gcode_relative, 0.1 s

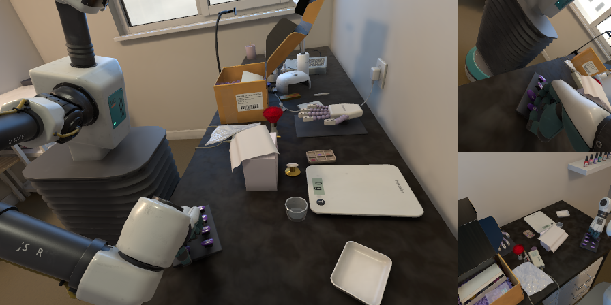R 417 -377 766, 8 4 -100, -39 92 1, 5, tips 17 33 106, 18 61 108, 6 44 74, -10 40 66, -21 39 60. Base. Camera 613 -660 1195, -19 81 -55, 98 13 -16

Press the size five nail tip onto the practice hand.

G91 G1 X0.0 Y0.0 Z0.0 A0.0 B0.0 C0.0 S1.0
M100 (thumb) 0.0 4.2 0.0
M100 (index) 0.1 -4.8 -0.3
